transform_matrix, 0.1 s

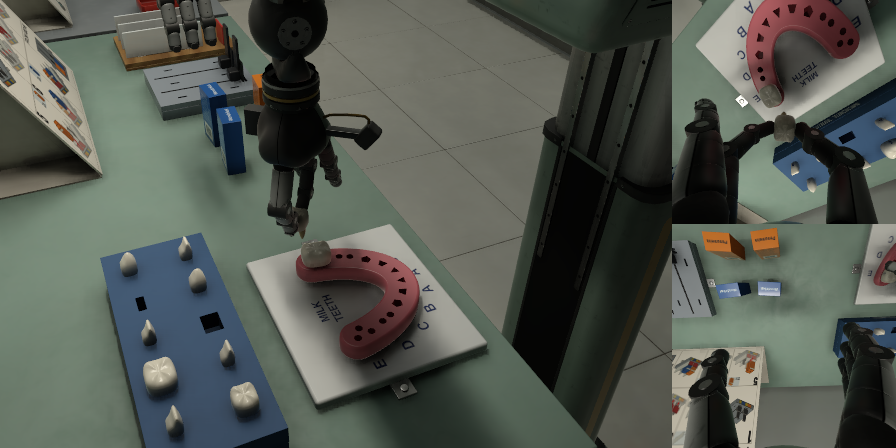R 442 -301 271, 0 0 -100, 0 100 0, 126, tips 0 -75 145, 23 74 147, 0 74 147, -23 74 147. L 398 -10 126, 0 0 -100, 68 73 0, 19, tips 0 20 144, 23 -84 143, 0 -17 146, -23 -88 141. Base. Camera 632 580 599, -35 -71 -61, -90 44 0
right matrix: -1.000 0.001 -0.002 0.442 0.001 1.000 0.002 -0.301 0.002 0.002 -1.000 0.271; gripper: 0.126; thumb: 0.000 -0.075 0.145; index: 0.023 0.074 0.147; middle: 0.000 0.074 0.147; ring: -0.023 0.074 0.147
left matrix: -0.730 0.684 -0.001 0.398 0.684 0.730 -0.002 -0.010 0.000 -0.002 -1.000 0.126; gripper: 0.019; thumb: 0.000 0.020 0.144; index: 0.023 -0.084 0.143; middle: 0.000 -0.017 0.146; ring: -0.023 -0.088 0.141
base: 0.000 0.000 0.000

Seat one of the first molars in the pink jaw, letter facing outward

right matrix: -1.000 0.001 -0.003 0.442 0.001 1.000 0.001 -0.301 0.003 0.001 -1.000 0.271
left matrix: -0.865 0.502 -0.010 0.350 0.502 0.865 0.002 -0.008 0.010 -0.004 -1.000 0.125; gripper: 0.004; thumb: 0.000 0.012 0.141; index: 0.023 -0.089 0.139; middle: 0.000 -0.004 0.141; ring: -0.023 -0.089 0.140
